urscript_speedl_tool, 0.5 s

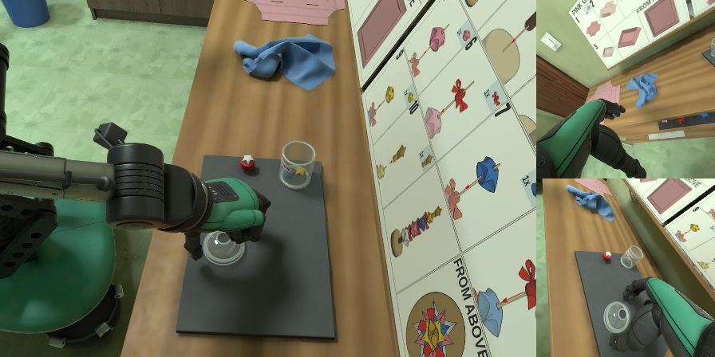R -28 497 314, 0 100 0, 77 0 64, 72, tips 15 4 124, 23 90 125, 6 90 125, -10 40 66, -21 39 60. L -208 331 766, 0 100 0, -94 0 -34, 96, tips 15 12 123, 21 -106 124, 4 -106 125, -13 -107 122, -28 -104 102. Camera 538, 5 76 64, 100 -6 0

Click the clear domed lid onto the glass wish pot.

speedl(in_tool([0.000, -0.001, 0.023, 0.00, 0.00, 0.00]), a=5) # right
rq_move(65) # right
set_thumb([0.000, 0.000, 0.000]) # right
set_index([0.000, 0.000, 0.000]) # right
set_middle([0.000, 0.000, 0.000]) # right
set_ring([0.000, 0.000, 0.000]) # right
set_little([0.000, 0.000, 0.000]) # right
speedl(in_tool([0.000, 0.000, 0.000, 0.00, 0.00, 0.00]), a=5) # left
rq_move(0) # left
set_thumb([0.000, 0.000, 0.000]) # left
set_index([0.000, 0.000, 0.000]) # left
set_middle([0.000, 0.000, 0.000]) # left
set_ring([0.000, 0.000, 0.000]) # left
set_little([0.000, 0.000, 0.000]) # left
